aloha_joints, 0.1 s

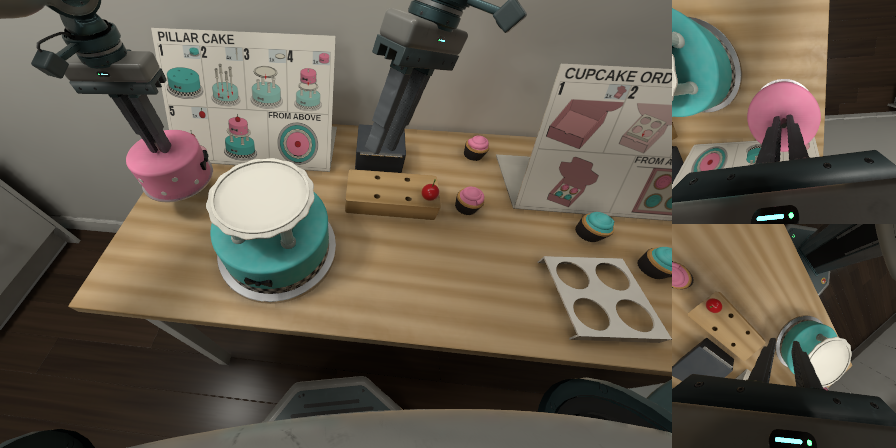R joints 132 33 -125 110 -40 64 19, 499 -112 240, -19 28 -94, -53 78 34, 30. L joints 119 44 -122 98 -71 78 39, 623 305 164, 0 0 -100, 11 99 0, 11. Torso joints 585. Camera 128 -5 541, 58 -5 -81, -8 -100 0
[2.083, 0.774, -2.121, 1.702, -1.234, 1.356, 0.683, 0.09, 2.301, 0.585, -2.184, 1.919, -0.704, 1.121, 0.337, 0.23, 0.585]

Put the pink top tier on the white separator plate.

[2.121, 0.772, -2.055, 1.688, -1.197, 1.450, 0.394, 0.00, 2.301, 0.585, -2.184, 1.920, -0.705, 1.121, 0.337, 0.23, 0.585]
